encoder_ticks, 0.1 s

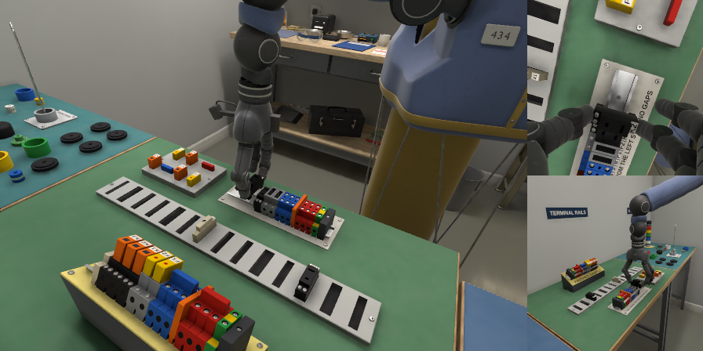R joints -17 110 2 129 -67 4 -42, 488 -547 60, 1 -1 -100, -100 8 -1, 61, tips 0 -37 177, 15 58 178, -15 35 178. Torso joints 630. Camera 983 -429 418, -81 -15 -56, -21 98 5
1859,3296,2074,3520,1288,2096,1576,61,0,-37,177,15,58,178,-15,35,178,630

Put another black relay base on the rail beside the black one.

1848,3286,2072,3519,1296,2083,1572,46,0,-26,174,15,58,178,-15,17,174,630
